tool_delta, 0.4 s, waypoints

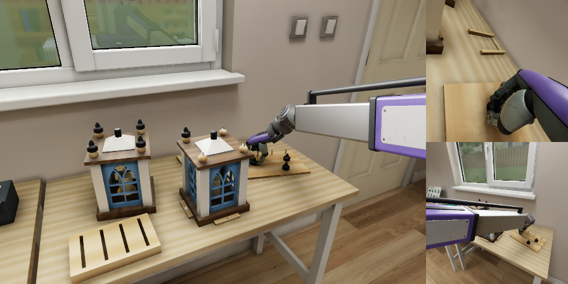R 163 524 897, 0 100 0, -83 -1 56, 18, tips 15 32 122, 24 64 123, 6 65 123, -8 30 73, -16 31 64. Base. Camera 550, 0 44 90, 100 -1 0

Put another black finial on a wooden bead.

R500500495500500500485t501514495i499494499m500492497r500498494l500499495 B500500500
